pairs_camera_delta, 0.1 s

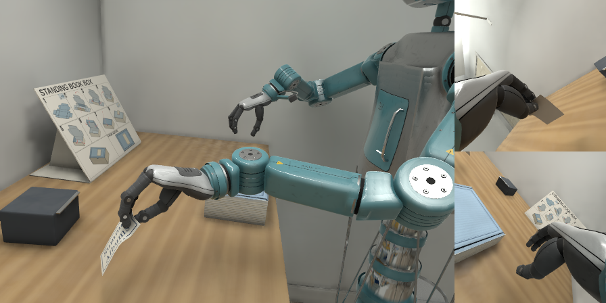R 57 -68 1111, -22 93 28, -96 -15 -25, 47, tips 15 16 124, 21 78 126, 4 78 125. L -158 109 545, -68 73 -9, 57 60 56, 0, tips 16 -41 123, 21 -51 125, 4 -53 124. Base. Camera 439, 8 -94 -32

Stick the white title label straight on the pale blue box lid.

R: position x=+0 y=+0 z=-1 rotation rx=+0.1 ry=+0.0 rz=+0.0 grip=+1 thumb thumb_x=+0 thumb_y=+0 thumb_z=+0 index index_x=+0 index_y=+0 index_z=+0 middle middle_x=+0 middle_y=+0 middle_z=+0 | L: position x=-1 y=+1 z=-1 rotation rx=+0.0 ry=-0.1 rz=+0.1 thumb thumb_x=+1 thumb_y=-8 thumb_z=-2 index index_x=-1 index_y=+8 index_z=-3 middle middle_x=+0 middle_y=+3 middle_z=-1 | base forward=+0 left=+2 turn_left=-0.1
